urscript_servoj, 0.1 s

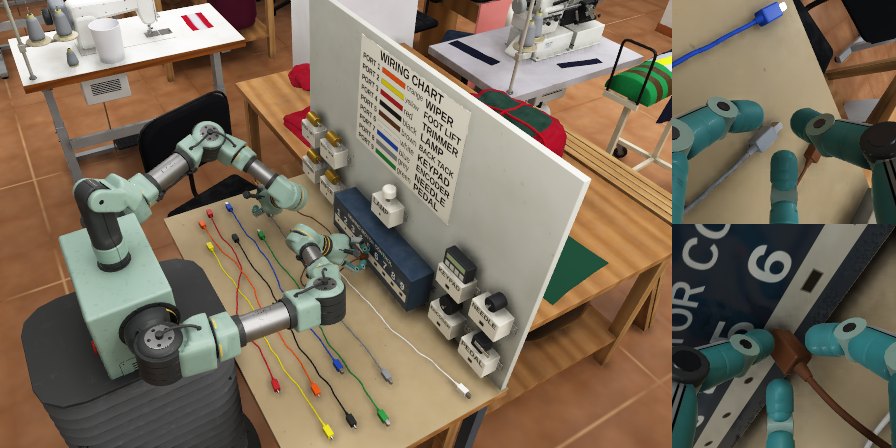R joints 86 7 -103 86 58 -89 -58, 676 20 79, 80 -3 -60, -60 1 -80, 27, tips 0 -16 148, 22 10 143, -23 10 143. L joints 101 30 -122 92 134 -143 31, 510 362 101, -8 77 -63, -7 63 78, 24, tips 0 14 146, 20 -11 146, -20 -12 146. Torso joints 300. Base. Camera -12 -950 1287, 39 63 -68, 86 -51 2
servoj([1.5007, 0.1231, -1.8039, 1.4943, 1.0118, -1.5597, -1.0086]) # right
rq_move(206) # right
set_thumb([0.000, -0.016, 0.148]) # right
set_index([0.022, 0.010, 0.143]) # right
set_middle([-0.023, 0.010, 0.143]) # right
servoj([1.7593, 0.5181, -2.1258, 1.6123, 2.3329, -2.4885, 0.5434]) # left
rq_move(212) # left
set_thumb([0.000, 0.014, 0.146]) # left
set_index([0.020, -0.011, 0.146]) # left
set_middle([-0.020, -0.012, 0.146]) # left
set_torso([0.300])
set_base([0.000, 0.000, 0.0000])

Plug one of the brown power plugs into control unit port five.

servoj([1.5422, 0.1482, -1.7876, 1.6055, 1.0895, -1.6722, -0.9342]) # right
rq_move(196) # right
set_thumb([0.000, -0.025, 0.152]) # right
set_index([0.022, 0.010, 0.142]) # right
set_middle([-0.023, 0.010, 0.142]) # right
servoj([1.7289, 0.4576, -2.0747, 1.4876, 2.3522, -2.5178, 0.4989]) # left
rq_move(213) # left
set_thumb([0.000, 0.014, 0.147]) # left
set_index([0.021, -0.011, 0.146]) # left
set_middle([-0.021, -0.011, 0.145]) # left
set_torso([0.298])
set_base([0.000, 0.000, 0.0002])
